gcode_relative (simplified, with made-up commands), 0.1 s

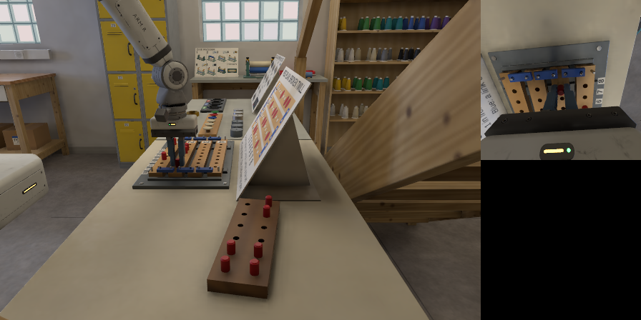R 453 294 45, 0 0 -100, -100 0 0, 13. Camera 636 -512 348, -2 94 -35, 100 2 -1

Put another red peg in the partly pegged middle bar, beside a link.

G91 G1 X0.1 Y0.0 Z-1.0 A0.0 B0.0 C0.0 S27.5
